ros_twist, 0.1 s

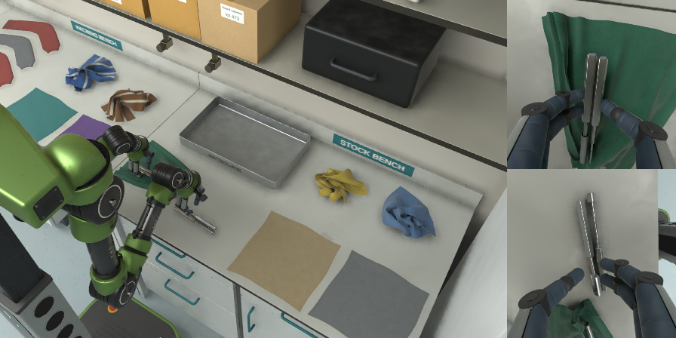R 418 -198 69, 0 1 -100, -99 14 0, 19, tips 0 -18 146, 12 19 147, -12 18 147. L 469 67 34, 0 0 -100, 100 1 0, 19, tips 0 19 145, 12 -17 147, -12 -17 146. Base. Camera -282 -909 1437, 53 35 -77, 54 -84 -1

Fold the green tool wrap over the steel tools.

right_twist: {linear: {x: 0.089, y: 0.068, z: 0.014}, angular: {x: 0.00, y: 0.01, z: -0.13}}
right_gripper: {position: 0.011}
right_thumb: {thumb_x: 0.000, thumb_y: -0.013, thumb_z: -0.004}
right_index: {index_x: 0.000, index_y: 0.000, index_z: 0.000}
right_middle: {middle_x: 0.000, middle_y: 0.000, middle_z: 0.000}
left_twist: {linear: {x: 0.000, y: 0.000, z: 0.000}, angular: {x: 0.00, y: 0.00, z: 0.00}}
left_gripper: {position: 0.004}
left_thumb: {thumb_x: 0.000, thumb_y: 0.000, thumb_z: 0.000}
left_index: {index_x: 0.000, index_y: 0.000, index_z: 0.000}
left_middle: {middle_x: 0.000, middle_y: 0.000, middle_z: 0.000}
cmd_vel: {linear: {x: 0.000, y: 0.000}, angular: {z: 0.00}}
